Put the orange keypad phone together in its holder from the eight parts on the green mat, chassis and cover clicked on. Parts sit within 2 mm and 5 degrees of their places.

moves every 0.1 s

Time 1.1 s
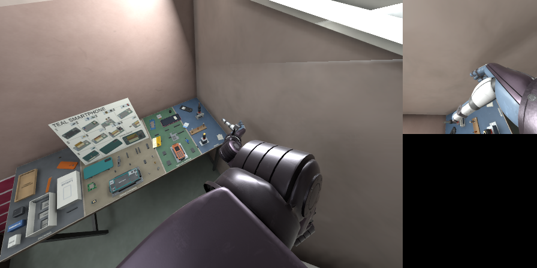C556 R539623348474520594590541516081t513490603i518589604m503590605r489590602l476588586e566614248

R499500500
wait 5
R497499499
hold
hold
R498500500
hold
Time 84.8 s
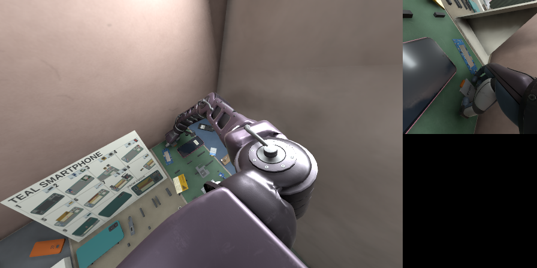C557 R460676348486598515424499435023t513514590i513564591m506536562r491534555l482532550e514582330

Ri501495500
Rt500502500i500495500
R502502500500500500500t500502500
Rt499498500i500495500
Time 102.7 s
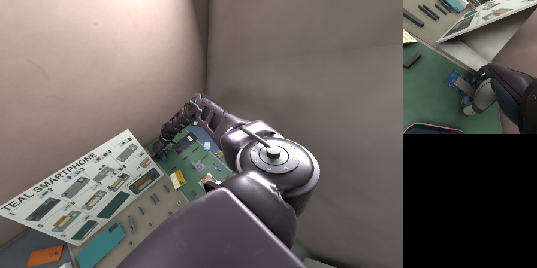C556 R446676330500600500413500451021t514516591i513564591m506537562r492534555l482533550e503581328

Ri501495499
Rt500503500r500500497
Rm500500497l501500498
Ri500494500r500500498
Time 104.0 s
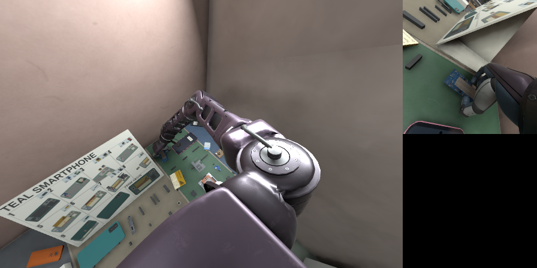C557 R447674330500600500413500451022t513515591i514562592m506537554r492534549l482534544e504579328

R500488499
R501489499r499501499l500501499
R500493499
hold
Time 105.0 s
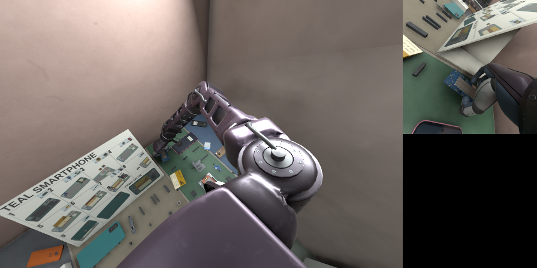C557 R450669328499600501413500450022t513515591i514562592m506537554r491535548l482535544e509572333

R545491470512497513500
R550491465516496516500
R550490465516495515500
R548490467512495509500
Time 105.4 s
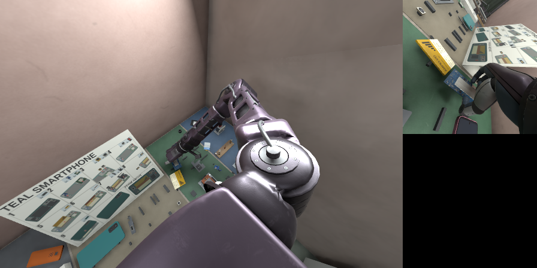C557 R468665316480596520417494445022t514515591i514562592m506537554r491535548l482535544e537574334

R547491468507495503500
R546492467503494499500
R548492467502494497500
R548492467502495496500
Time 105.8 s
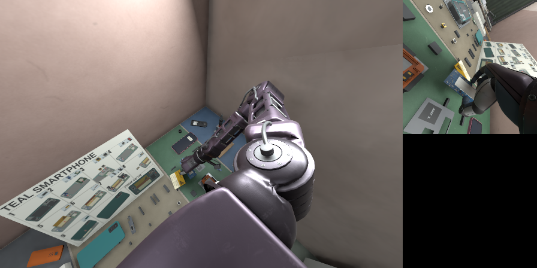C557 R488661303477594526421497439022t514515591i514562592m506537554r491535548l482535544e555572330

R548493468500495494500
R546495469493495490500e522486494
R544497471487495486500e512485498
R539506475483496486500
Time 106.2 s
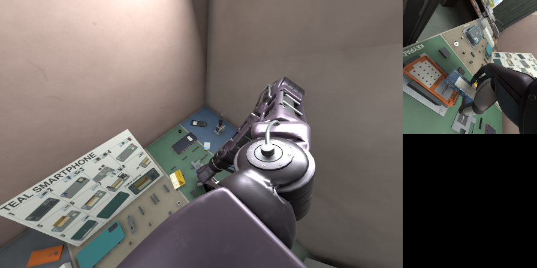C556 R507659291487598517425502433022t514515591i514562592m506537554r491535548l482535544e563566328

R532515480483496488500
R519522488488497493500
R506522495494499496500
R500515499
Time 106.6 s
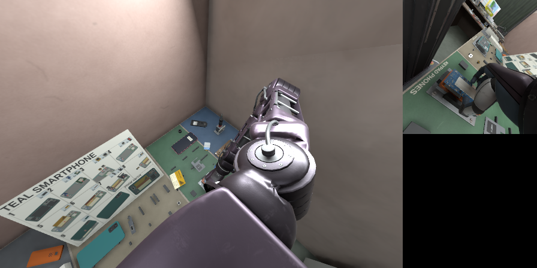C557 R516667285497600500428498431022t514515591i514562592m506537554r491535548l482535544e561569328

R499506499499500499500
hold
hold
R499500500
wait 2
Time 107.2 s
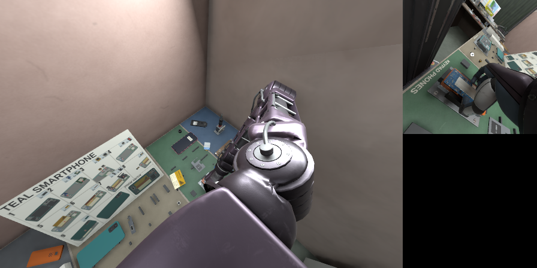C557 R516668285498600500428498431022t514515591i514562592m506537554r491535548l482535544e560570328

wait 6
R499500500
hold
R499500500
hold
hold
R498500500499500500500
R498500499498500500500
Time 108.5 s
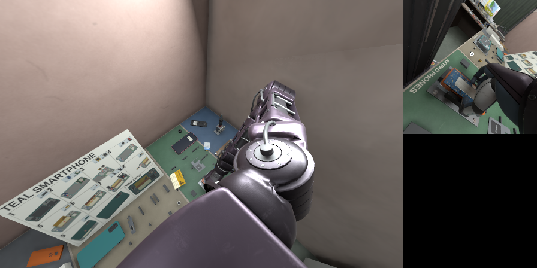C557 R516668285498600499428498431022t514515591i514562592m506537554r491535548l482535544e559571329

R498500499499500501500
R499501499
R500501499501500501500
hold
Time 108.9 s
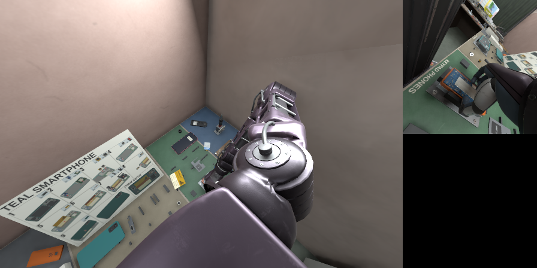C557 R516669285497600499428497431022t514515591i514562592m506537554r491535548l482535544e560571328

hold
R499500500
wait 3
R499499499
R499498499
R499499499
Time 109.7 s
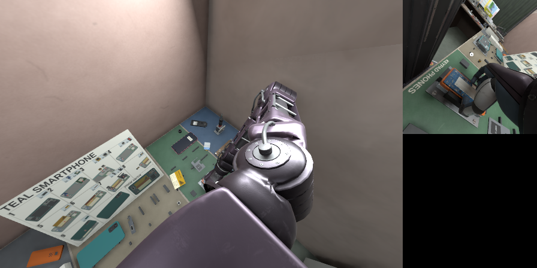C557 R516668285497600499428497431022t514515591i514562592m506537554r491535548l482535544e560571328

hold
R499501499
hold
hold
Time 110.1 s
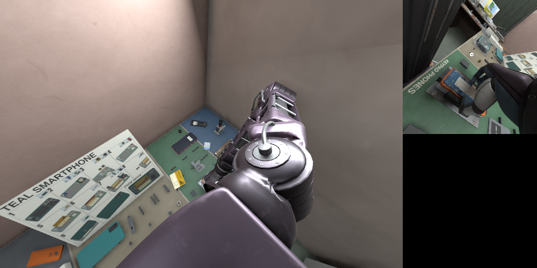C557 R516669285497600499428497431022t514515591i514562592m506537554r491535548l482535544e560571328

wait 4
Rt500502499i500498499
Rt500500499i500499500
Rt500498500i500502500
Rt499496500i499503500
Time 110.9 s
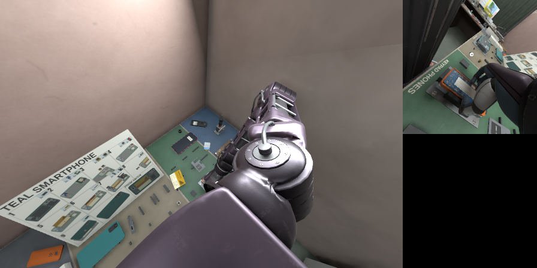C557 R516669285497600499428497431023t514514591i514563592m506537554r491535548l482535544e560571328

hold
Rt500499500i500503500m500500503r500500501l500499502
Rm500499504l500498502
R499498499
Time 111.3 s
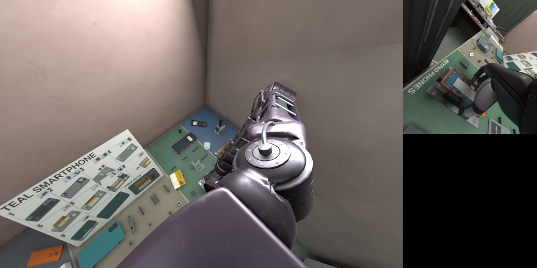C557 R516669285497600499428497431026t513513591i513566592m506536557r491535549l482533545e560571328

R499496499m500500503r500500502l501499502
R500493500m500500503r500497503l501499502
R500494500m500500503r500498503l501500501
Rm500500503r500499503l500500501
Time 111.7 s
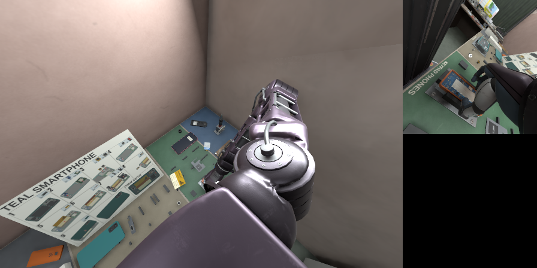C557 R516666285497600499428497431026t513513591i513566592m506536561r491533552l482532547e560569328

Rl500500501
Rr500500502
Rr500500502l500500501
Rl500500501
hold
Rl501500501
Rl501500501
R499499499
R499494499
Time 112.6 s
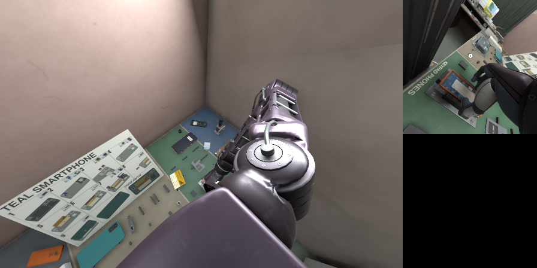C557 R516666284497600499428497431026t513513591i513566592m506536562r491533555l482532549e560569329

R501490502
R510487514497500502500
R519486526494500505500
R525490532495500504500
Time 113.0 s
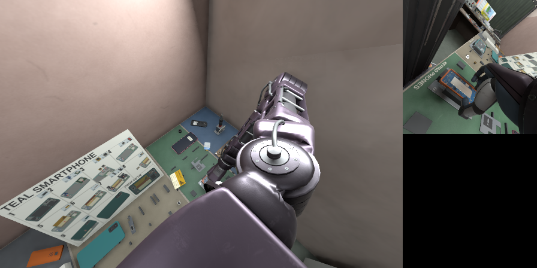C557 R520662290493600495428492431026t513513591i513566592m506536562r491533555l482532549e565563328

R525496530e523488488
R516500519e514495492
R506500508e506499496
hold
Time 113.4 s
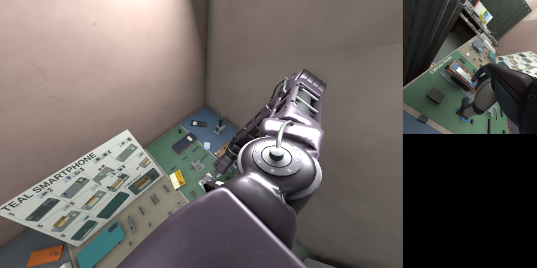C557 R526661298492599493428489431026t513513591i513566592m506536562r491533555l482532549e571559325

hold
hold
Rt503502501i500502501m500500501
Rt522514503i500515504m499499512r500499504l500500501
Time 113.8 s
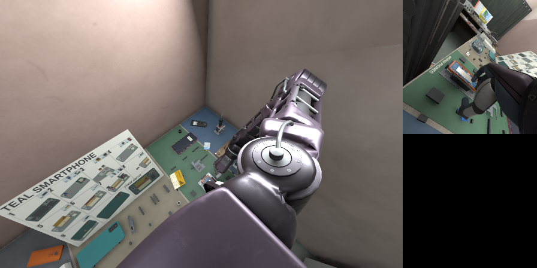C557 R526661298492599493428490431026t515514591i513567592m506536563r491533555l482532550e571559325

Rt539531497i502532503m498524538r499507529l500500512
Rt541547485i507546493m497568538r495542546l493518534
Rt522555473i506538487m499586514r494580529l485553532
Rt498549471i507518490m500568490r495582499l483567513
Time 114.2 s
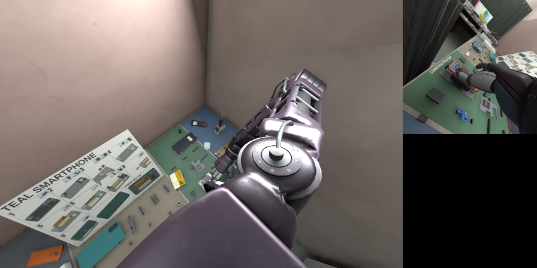C557 R526661298492599493428490431034t561564576i519615587m503606602r486587602l473562588e571560325

Ri504508493l488555490
Rt490514491i503502498m501508494l495524486
Rt495501502i502496505m500481512r500497503l500506494
Rt495491511i502484513m500434510r502455518l503482510
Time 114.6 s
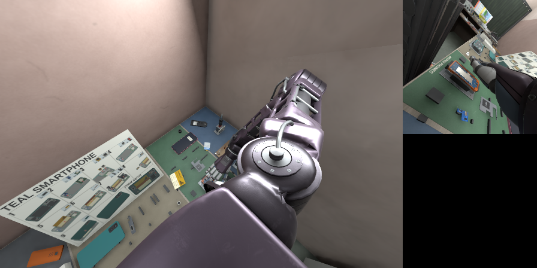C557 R526661298492599493428490431017t549585564i523616587m504613598r486617587l466599576e571559325

Rt488485515i502480515m501413477r505418499l511447506
Rt480483513i502486510m501433454r506421464l515433479
Ri501490505m501472456r503454450l511452461
Rt489495501i500492504l507482463
